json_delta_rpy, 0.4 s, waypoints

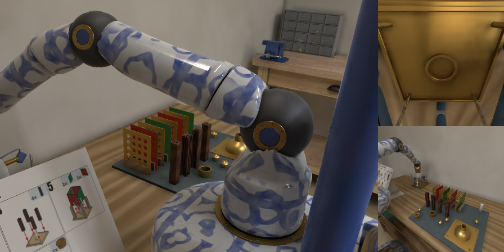R 633 167 14, -1 4 -100, -91 40 2, 142, tips 0 -103 134, 88 51 136, -61 35 146. Base. Camera -70 491 542, 47 -80 -39, -85 -53 6

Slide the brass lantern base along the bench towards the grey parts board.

{"arm": {"position": {"x": -0.2, "y": -1.4, "z": -2.5}, "rotation": {"roll": 0.0, "pitch": -0.2, "yaw": 0.0}, "thumb": {"thumb_x": 0.0, "thumb_y": 0.5, "thumb_z": -0.4}, "index": {"index_x": 0.2, "index_y": 0.2, "index_z": -0.1}, "middle": {"middle_x": -0.3, "middle_y": -0.1, "middle_z": -0.3}}, "base": {"forward": -0.1, "left": -0.1, "turn_left": 0.0}}
